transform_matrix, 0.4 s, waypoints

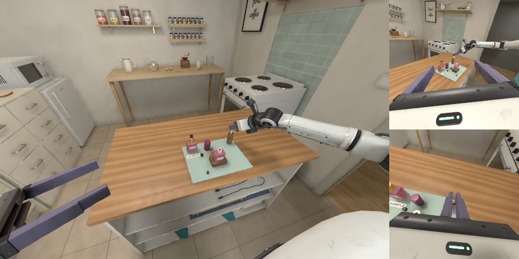R 590 -472 930, 75 -5 -67, -6 -100 0, 11. L 402 98 1085, 33 -94 -10, -89 -35 29, 128. Camera 149 -36 1355, 72 -33 -60, -42 -91 0
right matrix: 0.664 -0.063 0.745 0.590 -0.042 -0.998 -0.047 -0.472 0.747 0.000 -0.665 0.930; gripper: 0.011
left matrix: 0.309 -0.892 0.329 0.402 0.003 -0.345 -0.939 0.098 0.951 0.291 -0.104 1.085; gripper: 0.128

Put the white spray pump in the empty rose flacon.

right matrix: 0.665 -0.062 0.744 0.586 -0.041 -0.998 -0.047 -0.465 0.746 0.000 -0.666 0.998; gripper: 0.007
left matrix: 0.309 -0.892 0.329 0.402 0.003 -0.345 -0.938 0.098 0.951 0.291 -0.104 1.085
